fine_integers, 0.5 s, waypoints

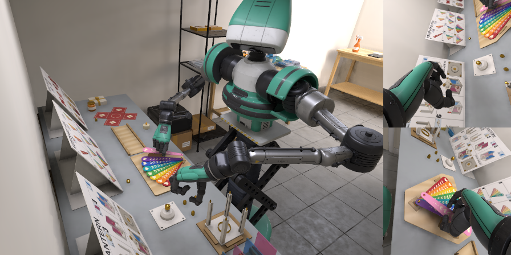R 367 -141 49, 5 -2 -100, 59 81 2, 10, tips 18 28 107, 18 64 108, 7 43 69, -10 41 61, -22 40 55. L 513 279 202, 30 4 -95, -49 86 -12, 19, tips 16 -23 106, 17 -71 108, 7 -43 74, -10 -40 66, -22 -39 59. Base. Camera 800 743 747, -47 -73 -49, -86 51 6
36727,-14104,4916,9587,29398,-5,1044,1795,2834,10659,1791,6415,10780,655,4341,6856,-959,4094,6074,-2168,4037,5491,51294,27881,20205,-7472,27321,-625,1942,1642,-2286,10620,1675,-7106,10753,660,-4350,7365,-984,-3985,6595,-2166,-3881,5911,0,0,0

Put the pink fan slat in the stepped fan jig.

36682,-14093,4292,9566,29386,22,672,1733,2999,10479,1857,5958,10588,657,4367,6781,-968,4144,6036,-2140,4026,5469,51319,27864,20198,-7473,27321,-627,2000,1645,-2281,10621,1665,-7092,10746,661,-4366,7294,-985,-3987,6566,-2148,-3883,5921,0,-1,-1
